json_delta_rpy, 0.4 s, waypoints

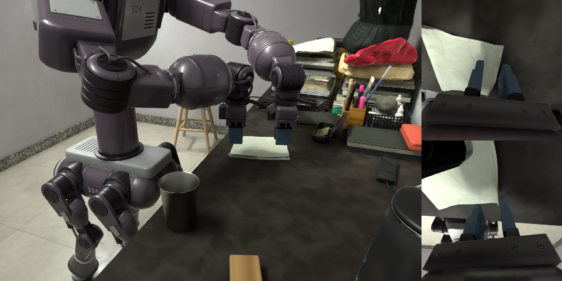R 578 -158 811, 0 1 -100, 28 -96 -1, 28. L 702 -117 810, 0 0 -100, 30 -95 0, 28. Camera 823 -959 1172, -34 85 -41, 93 37 0

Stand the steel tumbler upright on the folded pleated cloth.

{"right": {"position": {"x": -2.0, "y": -32.8, "z": 26.7}}, "left": {"position": {"x": -11.5, "y": 30.8, "z": 26.1}}}
